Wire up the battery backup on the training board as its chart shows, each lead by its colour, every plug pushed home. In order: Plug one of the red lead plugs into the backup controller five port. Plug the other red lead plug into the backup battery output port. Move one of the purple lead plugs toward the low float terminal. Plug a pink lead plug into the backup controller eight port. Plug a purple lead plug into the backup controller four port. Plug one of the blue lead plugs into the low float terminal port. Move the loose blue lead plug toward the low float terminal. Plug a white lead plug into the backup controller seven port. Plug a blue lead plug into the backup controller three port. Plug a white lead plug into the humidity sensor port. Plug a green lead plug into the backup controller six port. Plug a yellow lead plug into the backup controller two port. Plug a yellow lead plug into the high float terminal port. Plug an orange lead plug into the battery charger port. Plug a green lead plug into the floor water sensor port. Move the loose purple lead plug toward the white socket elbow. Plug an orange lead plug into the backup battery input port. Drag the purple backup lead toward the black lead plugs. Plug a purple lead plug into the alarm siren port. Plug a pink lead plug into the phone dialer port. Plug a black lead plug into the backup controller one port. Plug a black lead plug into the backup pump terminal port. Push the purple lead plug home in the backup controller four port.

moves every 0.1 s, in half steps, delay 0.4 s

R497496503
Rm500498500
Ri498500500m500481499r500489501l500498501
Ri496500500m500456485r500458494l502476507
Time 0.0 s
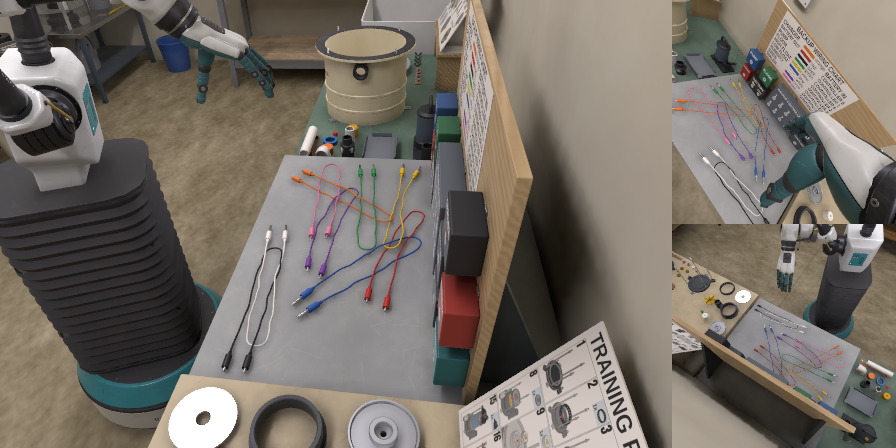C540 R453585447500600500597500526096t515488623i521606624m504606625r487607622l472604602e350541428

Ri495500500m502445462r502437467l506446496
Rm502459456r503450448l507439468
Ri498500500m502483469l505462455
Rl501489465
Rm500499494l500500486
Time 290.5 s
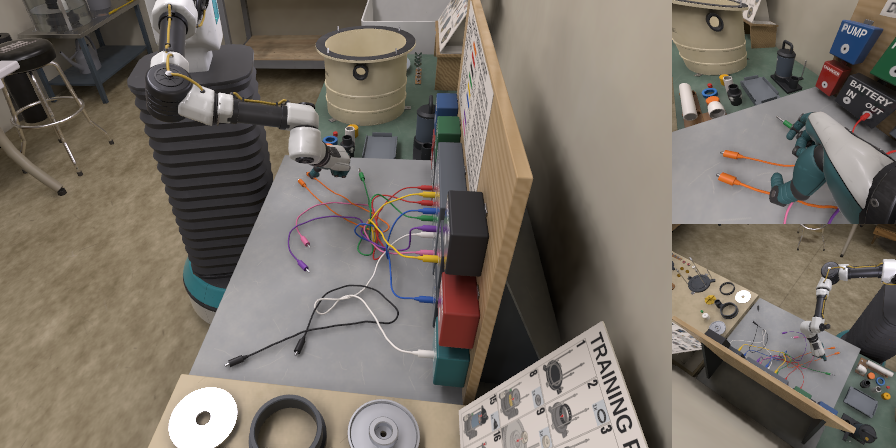C540 R488678521478589540587499549037t515511612i515582614m507543574r490540566l479539560e406602489

R499494510
hold
hold
hold
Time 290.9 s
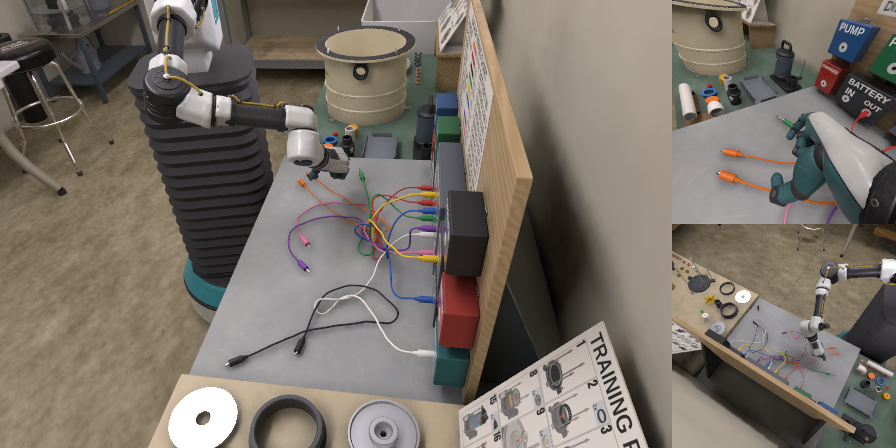C540 R488679520478589541587499549037t515511612i515582614m507543574r490540566l479539560e406602490

R499496504502498501500
R493490523506492502500
R486490543512486505500
R471506560510486506500
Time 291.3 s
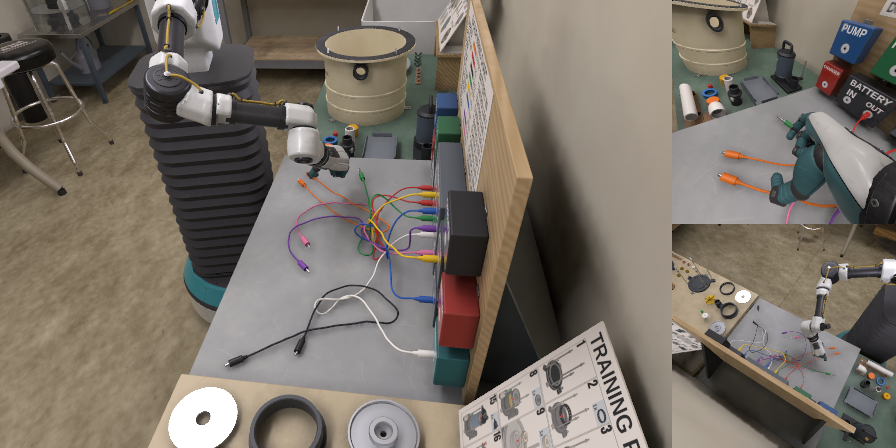C540 R488678521478589540587499549037t515511612i515582614m507543574r490540566l479539560e406602490

R460528564508492507500
R465542546503496505500
R479544527
R494526510
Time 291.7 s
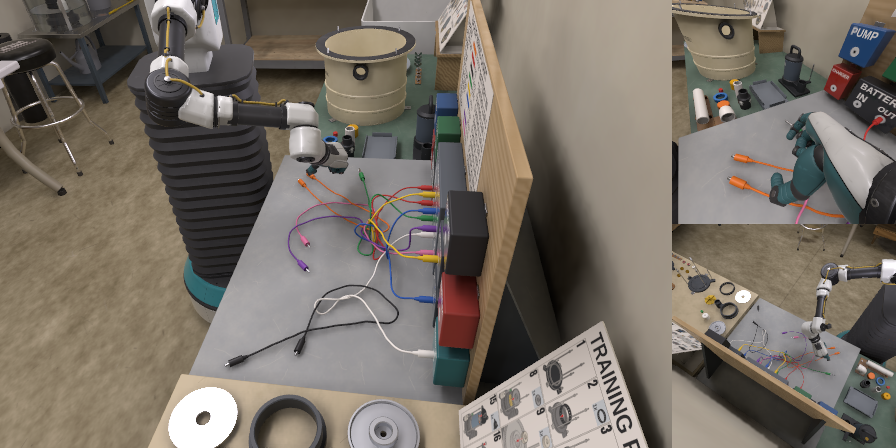C540 R485677526473586543584499554037t515511612i515582614m507543574r490540566l479539560e406604491

hold
R502498501
hold
R499498504t501506495i501494494
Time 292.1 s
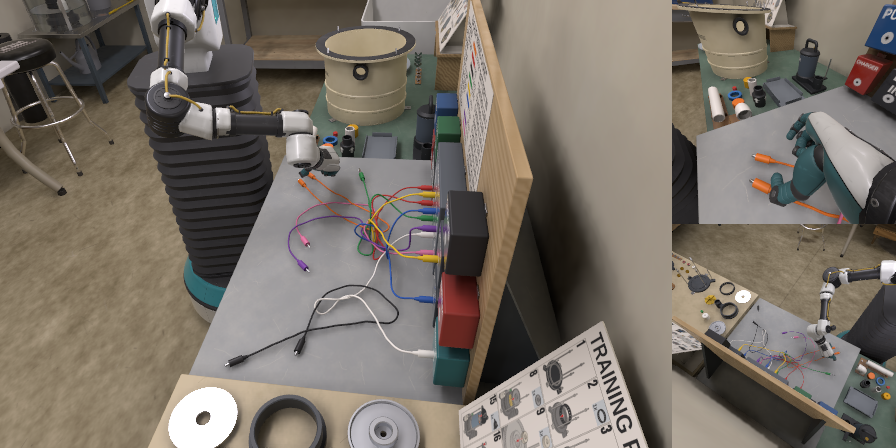C540 R479686534470584545582500557037t515511612i515582614m507543574r490540566l479539560e402614495

R495500509500498500500t502513494i502488494
R491504513500496500500i502489495
R490508518500496500500t502509498i501494499
R491512519500496500500t501501499i501496500
R491516519500494500500t500499500
